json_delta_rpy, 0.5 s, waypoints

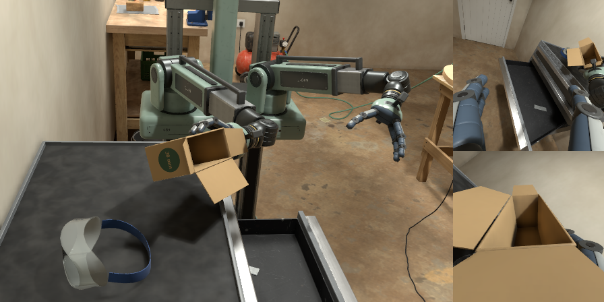R 716 -137 1078, 65 -74 14, -45 -24 86, 69, tips 0 -45 145, 12 41 147, -12 41 147. L 611 328 1054, 76 -53 -38, -39 -83 40, 126, tips 0 75 145, 12 -74 147, -12 -74 147. Camera 1678 -240 1575, -88 14 -46, 13 99 7

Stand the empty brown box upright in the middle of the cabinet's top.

{"right": {"position": {"x": 23.8, "y": -98.6, "z": 3.5}, "rotation": {"roll": 33.0, "pitch": -18.5, "yaw": -15.7}, "grip": 0.43, "thumb": {"thumb_x": 0.0, "thumb_y": 15.2, "thumb_z": -1.7}, "index": {"index_x": 0.0, "index_y": -12.4, "index_z": -1.2}, "middle": {"middle_x": 0.0, "middle_y": -12.4, "middle_z": -1.2}}, "left": {"position": {"x": 0.0, "y": -0.1, "z": 0.0}}}
